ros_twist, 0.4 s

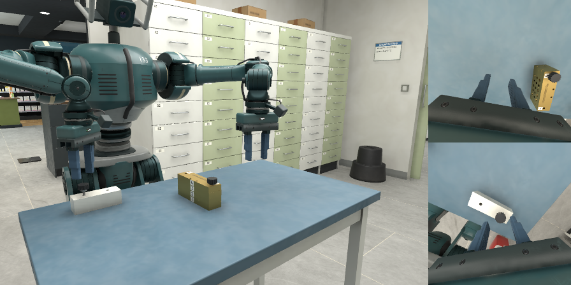R 290 -194 104, -1 0 -100, 66 -75 0, 45. L 496 219 125, 1 0 -100, -27 -96 0, 40. Base. Camera 1056 -373 320, -77 61 -19, 62 79 0

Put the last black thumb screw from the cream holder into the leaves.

right_twist: {linear: {x: -0.005, y: 0.001, z: 0.001}, angular: {x: -0.01, y: -0.01, z: 0.01}}
right_gripper: {position: 0.045}
left_twist: {linear: {x: 0.015, y: 0.123, z: 0.011}, angular: {x: -0.02, y: 0.00, z: 0.41}}
left_gripper: {position: 0.040}
cmd_vel: {linear: {x: 0.000, y: 0.000}, angular: {z: 0.000}}
